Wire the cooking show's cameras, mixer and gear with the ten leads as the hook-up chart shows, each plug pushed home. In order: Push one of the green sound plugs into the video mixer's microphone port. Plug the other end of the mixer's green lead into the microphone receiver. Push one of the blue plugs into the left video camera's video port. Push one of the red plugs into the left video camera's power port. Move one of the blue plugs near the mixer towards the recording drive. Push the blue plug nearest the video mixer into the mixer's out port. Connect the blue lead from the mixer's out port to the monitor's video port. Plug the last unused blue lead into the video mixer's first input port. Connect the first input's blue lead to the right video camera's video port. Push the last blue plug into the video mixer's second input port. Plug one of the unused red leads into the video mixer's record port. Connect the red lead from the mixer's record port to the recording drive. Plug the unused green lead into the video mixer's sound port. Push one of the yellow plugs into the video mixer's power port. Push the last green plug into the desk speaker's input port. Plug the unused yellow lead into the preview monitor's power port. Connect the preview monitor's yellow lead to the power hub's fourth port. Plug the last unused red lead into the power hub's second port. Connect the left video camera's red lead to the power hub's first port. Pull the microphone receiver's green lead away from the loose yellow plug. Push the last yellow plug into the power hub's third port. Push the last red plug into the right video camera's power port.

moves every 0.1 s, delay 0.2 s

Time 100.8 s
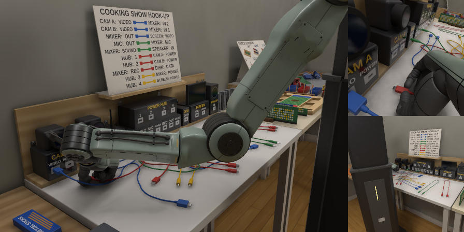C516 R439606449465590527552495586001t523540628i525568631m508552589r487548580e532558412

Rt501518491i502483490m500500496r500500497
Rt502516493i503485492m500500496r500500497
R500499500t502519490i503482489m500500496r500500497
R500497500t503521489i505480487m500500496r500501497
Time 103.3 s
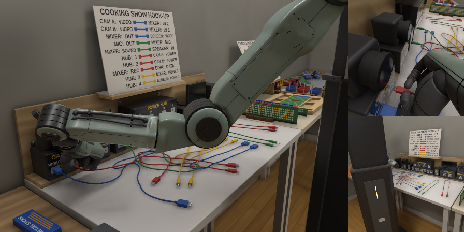C516 R428596449460587528565505576001t522541628i524568631m508554575r487552567e520549412

hold
R499500501500500501500
R498500501
R497500502
R497499502500500501500
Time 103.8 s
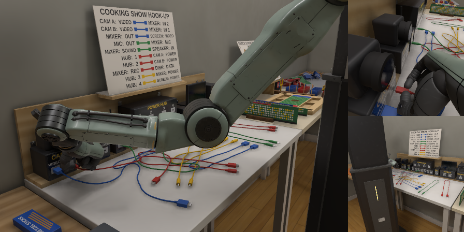C516 R427596449459586529565506576001t522541628i524568631m508554575r487552567e520549412

Rt503512494i502488493
R497499502t503514493i503486491
R495499503499500501500t504517492i504484490
R494499503t504519490i504482488
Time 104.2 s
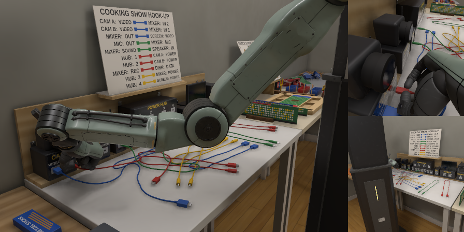C516 R427595449458586529565506576001t522541628i524568631m508554575r487552567e519548412

R493499504499500501500t505521488i505480486
R492500504t505523486i505478484
Rt506523487
hold
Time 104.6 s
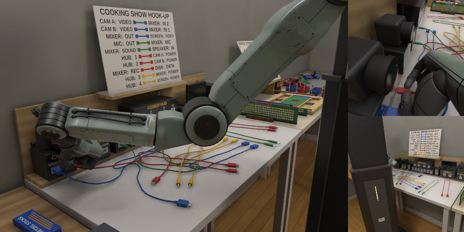C516 R426595450457586528565508576000t521542628i524568631m508554575r487552567e519548413

R495500502i505477484
hold
hold
hold
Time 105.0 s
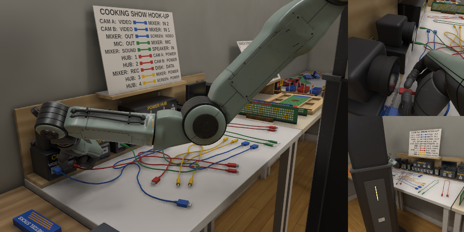C516 R425595451457586528565508576000t521542628i525569631m508554575r487552567e518547413

R499500500
R501500498
R506501494
R511501492t507521488i505479485
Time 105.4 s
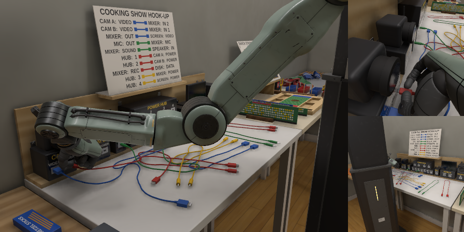C516 R425595451457586528565508576000t521542628i525568631m508554575r487552567e518548413

R513501492t506517491i504482488m500500499r500500499
R514502494500499499500t506513494i503486491m500501498r500501498
R514505499501498498500t503510495i502489493m500500499r500500499
R515509504502498498500
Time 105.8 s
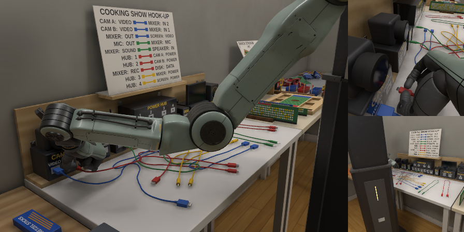C516 R430595447457586527564508576001t524541629i524568631m508554575r487552566e522551412

R515511507502497498500m500499501r500500501
R514513507502497498500
R510514505502498498500
R505513503
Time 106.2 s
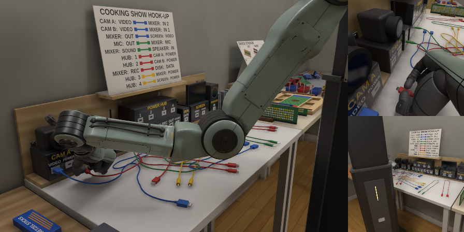C516 R436599449459587528561504579001t525541629i524567631m508554574r487552566e529556412

R502510501
R501505500
R501502500
hold
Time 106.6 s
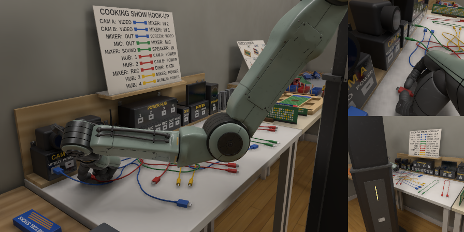C516 R439605450459587528560502580001t525541629i524567631m508554575r487553566e532558413

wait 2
Rt500506497i501495497
Rt501500500i500499500
Rt500499500i500501500
hold
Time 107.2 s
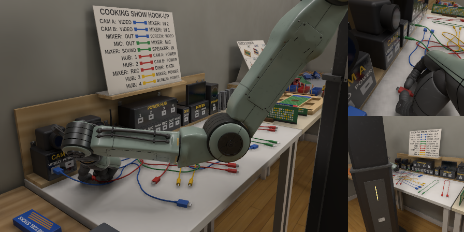C516 R439605450459587528560502580001t525541629i524568631m508554575r487553566e532558413

Rt500498500i500502500
Rt500498500i500503500m500500501r500500501
Rt499495500i499507500m500499506r500498505
Rt498495500i499508500m500499507r500496508
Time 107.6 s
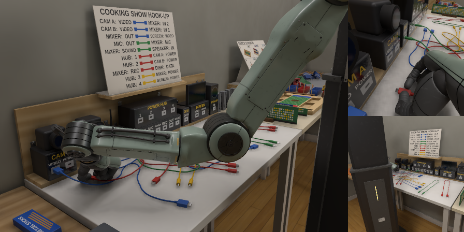C516 R439605450459587528560502580003t525539629i524569631m508554575r487553566e532558413

Rt498497500m500500507r500497508
Rt498500500m500500507r500498507
Rm500500507r500500505
Rm500499506
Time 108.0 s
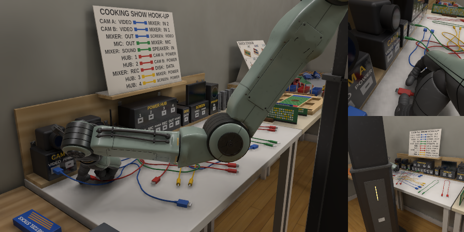C516 R439605450459587528560502580011t523535629i523577631m508553582r487549575e532558413

R500497500r500500502
R500492500
R502485498
R505476495500499500500
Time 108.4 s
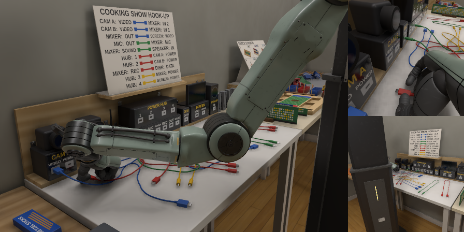C516 R439604450459587528560502580010t522536629i523577631m508552589r487549579e532558413

R510470492500498499500
R514467489499496497500
R514472488499495495500
R511480490499495496500
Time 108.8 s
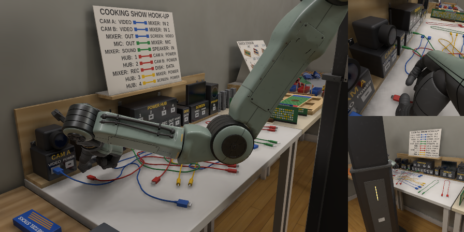C516 R442592447460587527558502581010t522536629i523578631m508552589r487548580e534559412

R507488494500497497500
R503495498500499498500
hold
hold
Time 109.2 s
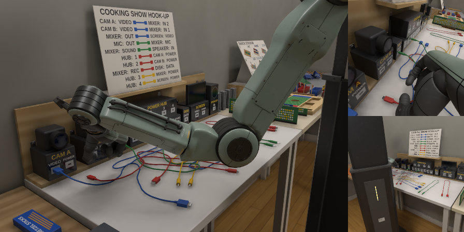C516 R446584444463590524553500585010t522536629i523578631m508552589r487548580e537560411

Rt500499501i499501502
Rt500492509i497511512
Rt500477519i496528519
Rt501464518i497540514
Rt499464510i500533505
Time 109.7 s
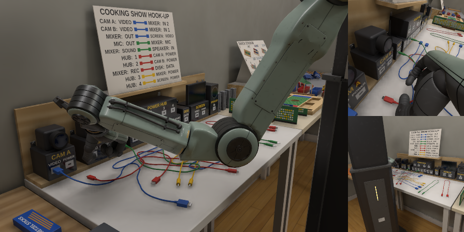C516 R446585444463590523553500585014t522534631i522581635m508552589r487548580e536560411

Rt498475501i501516499
Rt497488498i501506498
Rt498494498i500502499
Rt499497499
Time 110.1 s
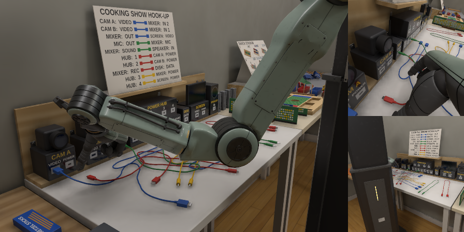C516 R446585444463590523553500585076t522492649i520623649m508552589r487548580e536560411

hold
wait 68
Rt500506501i499500500
R500501500t500509501i500497500
R499502501t500512501i500494500
